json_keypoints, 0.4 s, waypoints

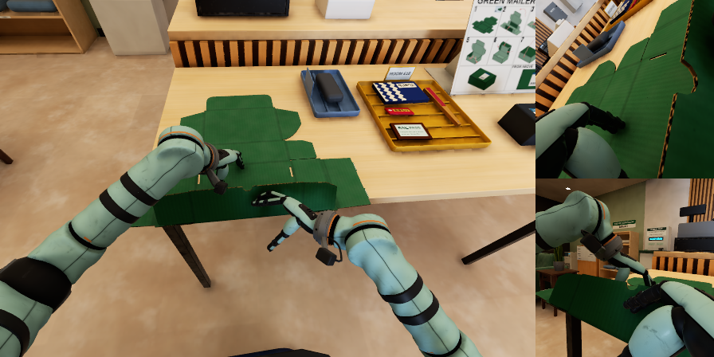R 421 -50 819, 2 78 -62, 93 21 29, 81, tips 13 -11 103, 17 86 105, 5 89 105. L 569 17 793, 2 -1 -100, -79 61 -2, 81, tips 14 9 103, 18 -88 105, 3 -93 105. Base. Head -8 39. Camera 190 -12 1274, 60 -11 -79, -14 -99 3
{"right": {"points": [418.1, -143.3, 894.0, 374.0, -59.9, 804.4, 468.0, -39.3, 833.7], "thumb": [12.8, -10.5, 103.2], "index": [17.5, 85.6, 105.4], "middle": [5.0, 88.8, 104.6]}, "left": {"points": [566.7, 17.7, 912.6, 528.8, 47.3, 791.7, 608.7, -13.8, 793.6], "thumb": [13.5, 8.7, 103.5], "index": [17.7, -88.0, 104.6], "middle": [3.2, -93.2, 104.6]}, "base": [0.0, 0.0, 0.000], "head": [-0.140, 0.689]}

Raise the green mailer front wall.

{"right": {"points": [445.0, -142.7, 891.2, 390.2, -55.2, 812.1, 489.1, -40.8, 823.5], "thumb": [12.6, -10.3, 103.3], "index": [17.8, 89.0, 104.3], "middle": [2.2, 95.9, 103.1]}, "left": {"points": [567.8, 17.7, 905.6, 531.8, 45.8, 785.5, 604.5, -10.3, 785.7], "thumb": [12.5, 7.6, 102.5], "index": [17.7, -89.3, 104.5], "middle": [5.2, -86.7, 106.7]}, "base": [0.1, 0.2, 0.000], "head": [-0.138, 0.688]}
